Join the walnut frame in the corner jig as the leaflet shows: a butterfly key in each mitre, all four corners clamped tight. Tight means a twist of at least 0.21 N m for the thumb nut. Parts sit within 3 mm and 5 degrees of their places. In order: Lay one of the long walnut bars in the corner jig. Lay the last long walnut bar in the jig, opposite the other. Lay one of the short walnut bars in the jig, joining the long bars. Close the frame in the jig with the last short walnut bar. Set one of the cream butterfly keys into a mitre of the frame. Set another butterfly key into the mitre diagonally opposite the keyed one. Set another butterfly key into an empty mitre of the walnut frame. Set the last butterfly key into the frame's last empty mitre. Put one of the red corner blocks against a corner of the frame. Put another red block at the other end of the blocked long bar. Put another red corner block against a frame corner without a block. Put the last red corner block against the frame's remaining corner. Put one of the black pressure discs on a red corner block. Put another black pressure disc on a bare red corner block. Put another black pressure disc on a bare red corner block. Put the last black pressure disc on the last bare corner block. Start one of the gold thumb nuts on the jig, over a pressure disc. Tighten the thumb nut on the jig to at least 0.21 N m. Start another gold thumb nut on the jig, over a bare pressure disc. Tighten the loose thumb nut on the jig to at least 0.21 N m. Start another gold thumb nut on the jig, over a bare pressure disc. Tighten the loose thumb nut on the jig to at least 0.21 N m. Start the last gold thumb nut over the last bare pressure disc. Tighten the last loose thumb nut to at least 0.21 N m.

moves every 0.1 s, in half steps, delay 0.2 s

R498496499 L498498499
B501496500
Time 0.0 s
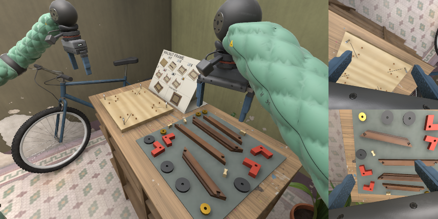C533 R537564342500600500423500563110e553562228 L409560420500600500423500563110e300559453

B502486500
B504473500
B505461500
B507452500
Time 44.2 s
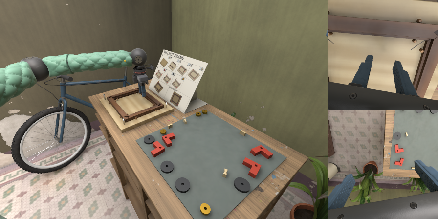C533 R581514312500600500423500564110e576514198 L471611457499600500542501409037e346560435

Re505506517 L610498411500518500500e618500499
L610496411500518500500e619504494
L611498413499516498500e622506489
L608500416499516498500
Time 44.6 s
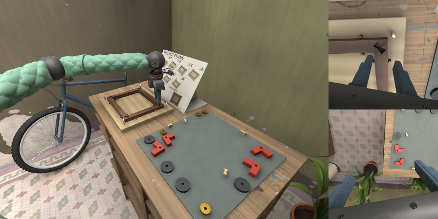C533 R581514312500600500423500564110e576514198 L495612438499600500530501405037e369559435

L603504416500514500500
L595508424500512500500
L578516437499508498500
L549522460
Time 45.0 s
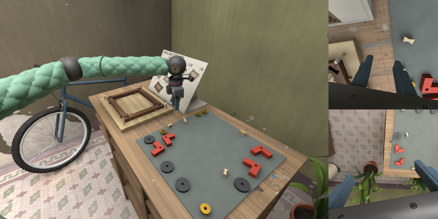C533 R581514312500600500423500564110e576514199 L518613421499600500520500402037e391560431

L521518480
L505508495
hold
hold
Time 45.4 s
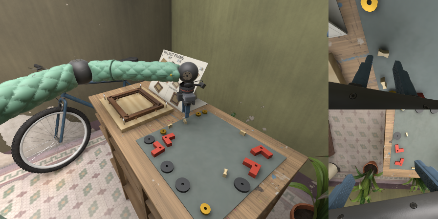C533 R581514312500600500423500564110e576514199 L525617415500600500519500402037e398562429

hold
hold
hold
L494496502
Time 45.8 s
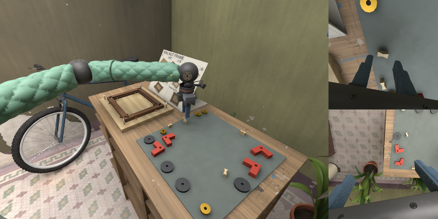C533 R581514312500600500423500564110e576514199 L525617415500600500519500402037e399562429

hold
hold
hold
hold
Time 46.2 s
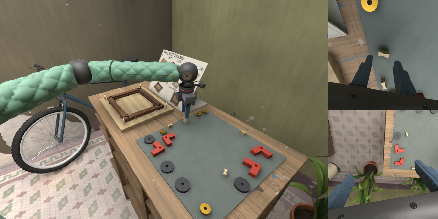C533 R581514312500600500423500564110e576514199 L525617415500600500519500402037e398562429

L498522499
L498544499500502500500
L498548499
L496534501
L496518499
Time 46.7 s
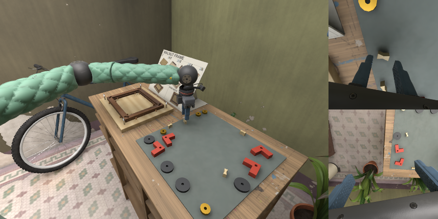C533 R581514312500600500423500564110e576514199 L525623415500600500518500402037e398566429

hold
hold
L498496499500500500462
L498498501
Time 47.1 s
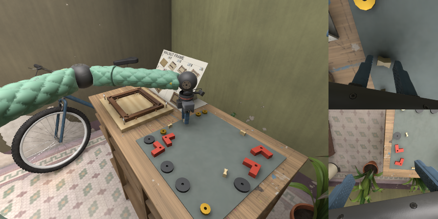C533 R581514312500600500423500564110e576514199 L525627415500600500518500402037e398567429

hold
hold
hold
hold
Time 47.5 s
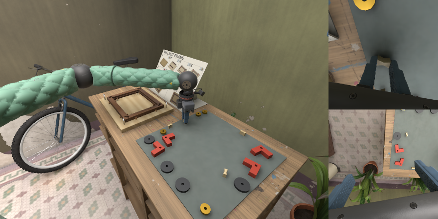C533 R581514312500600500423500564110e576514199 L525627415500600500518500402023e398567429

L498482499
L496464501
L488442508
L478432517500504500500
L465436530500510500500
L452446542500516500500
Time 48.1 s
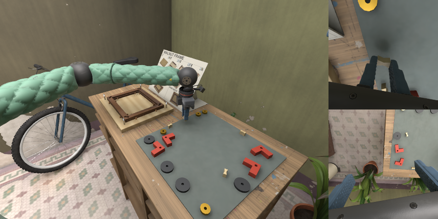C533 R581514312500600500423500564110e576514199 L523619416500600500517500402023e396562430

L438464554500522500500
L425476566500526500500e444488513
L415488577500528500500
L410498581500528500500
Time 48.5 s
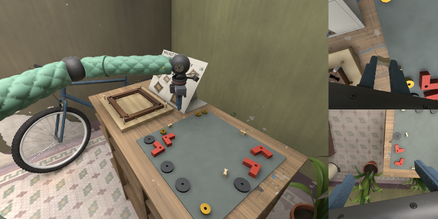C533 R581514312500600500423500564110e576514199 L513609426500600500504500400023e384558433

L417512575500524500500
L430520563500520500500
L453528542
L476528519
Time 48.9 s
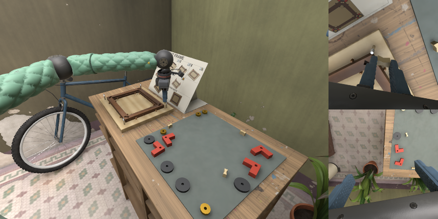C533 R581514312500600500423500564110e576514198 L496610443500600500485500401023e367559435

L491518505
hold
hold
hold
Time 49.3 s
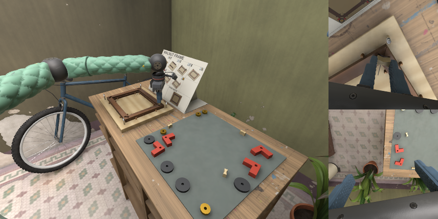C533 R581514312500600500423500564110e576514198 L491615447500600500482500402023e365561435

L496498499
L496502499
L498504499
L498506501
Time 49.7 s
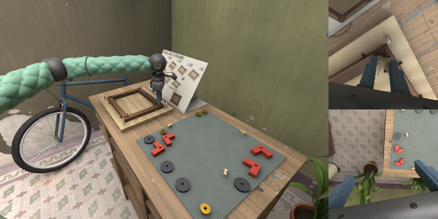C533 R581514312500600500423500564110e576514198 L491615447500600500482500402023e364561435

L498506501
L498510501
L498510501
L498506499
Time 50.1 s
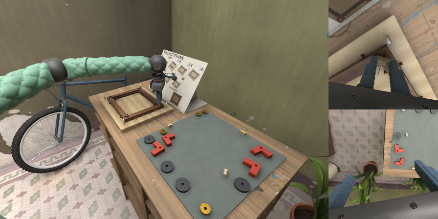C533 R581514312500600500423500564110e576514198 L491617447500600500482500402023e365562435

L496504499
hold
hold
hold
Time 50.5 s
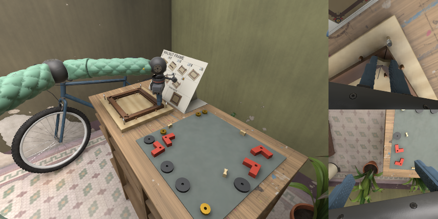C533 R581514312500600500423500564110e576514198 L491619447500600500482500402023e364563435

L498500499500502500515
L498500499500502500509
L498500499500500500500
hold
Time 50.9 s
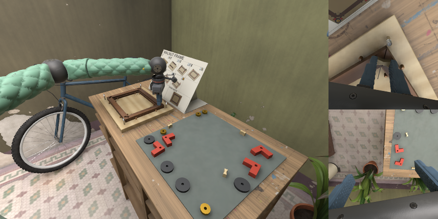C533 R581514312500600500423500564110e576514198 L491619447500600500481500402038e364563435

hold
hold
L496494501
L496482501
L499470496
